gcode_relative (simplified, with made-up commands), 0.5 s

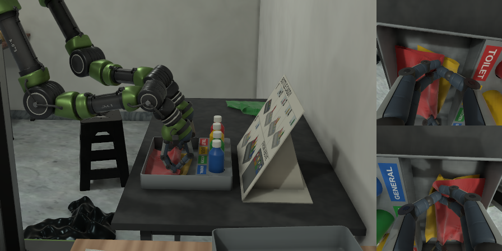R 615 -302 46, -1 0 -100, -99 -12 1, 0, tips 0 -5 141, 12 8 144, -12 4 145. L 613 -109 46, -1 0 -100, 100 2 -1, 0, tips 0 4 141, 12 -6 144, -12 1 145. Base. Camera 724 -1724 654, -5 95 -32, 100 5 0

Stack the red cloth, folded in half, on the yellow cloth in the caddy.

T1 G91 G1 X8.5 Y-0.1 Z-7.1 A0.1 B-0.1 C0.0 S0.0
T1 M100 (thumb) 0.0 -13.2 5.8
T1 M100 (index) 0.0 11.3 3.8
T1 M100 (middle) 0.0 14.0 5.3
T2 G91 G1 X8.5 Y-0.5 Z-7.5
T2 M100 (thumb) 0.0 13.9 6.0
T2 M100 (index) 0.0 -12.2 4.4
T2 M100 (middle) 0.0 -15.6 5.3
